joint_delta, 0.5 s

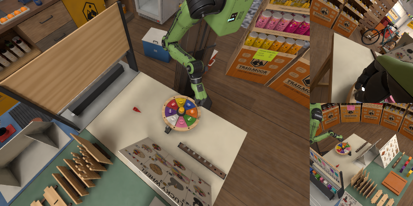R joints -32 11 138 -63 6, 318 -197 82, 9 -9 -99, 100 3 9, 4, tips 15 38 124, 24 56 125, 6 59 125, -10 40 60. Torso joints 829. Base. Camera 630 -526 849, -46 9 -89, 31 95 -6

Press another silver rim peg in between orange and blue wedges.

R526498492482503496t500509497i499496498m500495498r500502497
